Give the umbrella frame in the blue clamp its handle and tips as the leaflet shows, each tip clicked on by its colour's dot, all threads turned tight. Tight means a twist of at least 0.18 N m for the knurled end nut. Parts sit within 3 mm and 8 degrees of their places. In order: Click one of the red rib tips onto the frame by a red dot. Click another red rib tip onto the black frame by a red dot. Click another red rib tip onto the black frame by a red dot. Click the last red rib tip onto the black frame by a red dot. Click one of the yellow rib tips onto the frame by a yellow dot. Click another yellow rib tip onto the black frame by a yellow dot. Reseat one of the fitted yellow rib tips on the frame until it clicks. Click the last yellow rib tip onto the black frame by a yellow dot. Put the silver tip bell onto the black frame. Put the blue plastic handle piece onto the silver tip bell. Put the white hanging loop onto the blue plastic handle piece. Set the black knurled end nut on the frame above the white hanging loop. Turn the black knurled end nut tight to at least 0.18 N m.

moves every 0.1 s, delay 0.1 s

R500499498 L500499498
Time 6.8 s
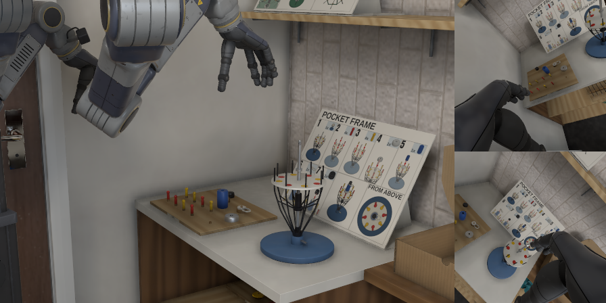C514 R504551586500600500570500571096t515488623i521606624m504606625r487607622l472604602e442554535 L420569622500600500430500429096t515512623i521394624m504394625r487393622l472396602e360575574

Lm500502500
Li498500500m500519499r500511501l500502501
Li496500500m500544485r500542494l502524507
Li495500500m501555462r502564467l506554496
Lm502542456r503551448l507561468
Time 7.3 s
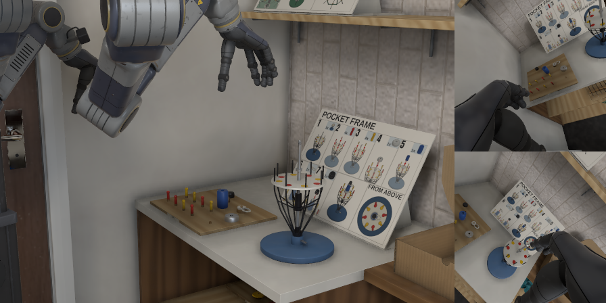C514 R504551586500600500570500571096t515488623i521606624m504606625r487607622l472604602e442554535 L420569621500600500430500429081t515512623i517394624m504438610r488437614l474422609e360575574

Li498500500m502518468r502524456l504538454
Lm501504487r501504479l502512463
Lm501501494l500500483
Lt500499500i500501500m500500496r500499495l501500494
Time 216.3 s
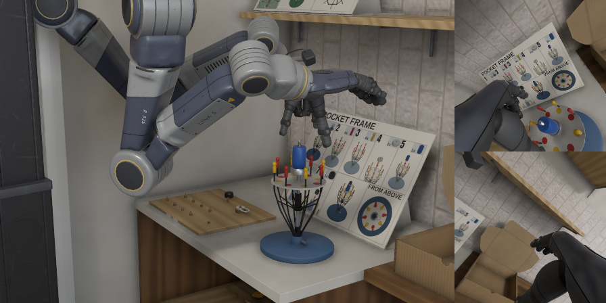C514 R550560530551582527572442539096t515488623i521606624m504606625r487607622l472604602e456581534 L538578609500600500428500431069t515511623i515397625m506456574r490460566l479460559e453564614

L483492530500502500500t501484499i500512501
L476499541500503500500t500488495i500511497
L474510546500503500500t500490489i500510489e470516518
L475521545500504500500t500489484i501512482e467517514
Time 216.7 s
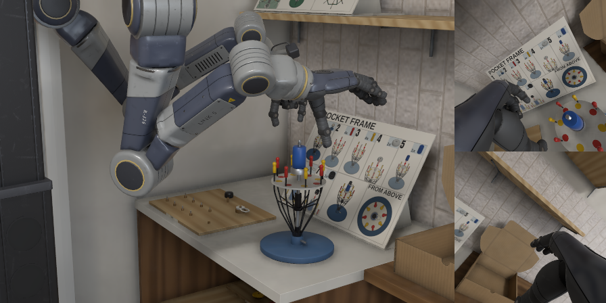C514 R550559530551582527572442539096t515488623i521606624m504606625r487607622l472604602e456581534 L529578625500600500425500434042t516492619i515414622m506456574r490460566l479460559e444569620

L477530540500504500500t501490487i501510485e465518507
L479536536500503500500t501489492i501510492
L481539532501503500500t499499499i499499501
L482541532501503500500t500495499i501504499m500500498r500500498l500500499
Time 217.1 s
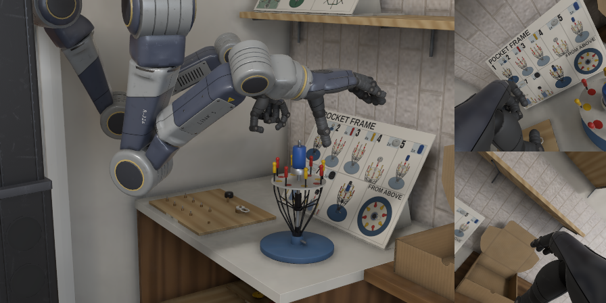C514 R550559531551582527572442539096t515488623i521606624m504606625r487607622l472604602e456581534 L520595643499600500421500439025t516481607i516424609m506456574r490460566l479460559e429576621

L482541532500503499500i500504500m500501500r499500500l500501500
L481541532500504499500i501502499r500500501
L481541531500504500500t500501500i500501500m500500501r500500501
L482542531500503500500t500498499i501504498m500500498r500500499l500500499
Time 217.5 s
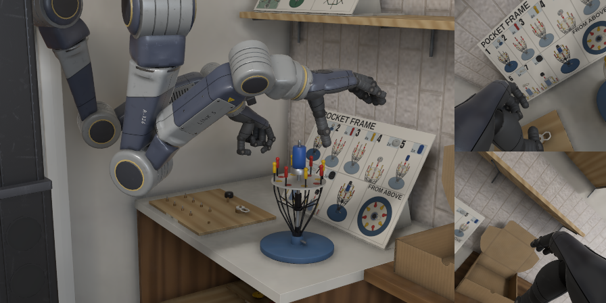C514 R549559531551582527572442539096t515488623i521606624m504606625r487607622l472604602e456581534 L513612655500600500418499443020t517478606i517427608m506457574r490460566l479461559e419580618

L483542530501503500500t500501500i500501499m500499500r499500500l500500501
L484542528501503500500t500498499i500505499m500500499r500500499l500499500
L488543521t500500501i499499501m500500501r500500501l500500501
L491542514500501499500i500499501
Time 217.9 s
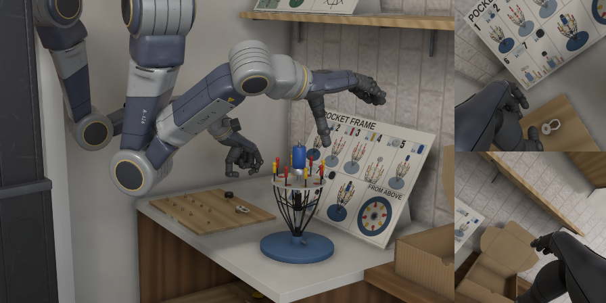C514 R549559531551582527572442539096t515488623i521606624m504606625r487607622l472604602e456581534 L507631667499600500416499446017t516477606i517431607m506457573r490460565l478461559e415581618

L495535507
L498525502501501500500
L499513499
hold
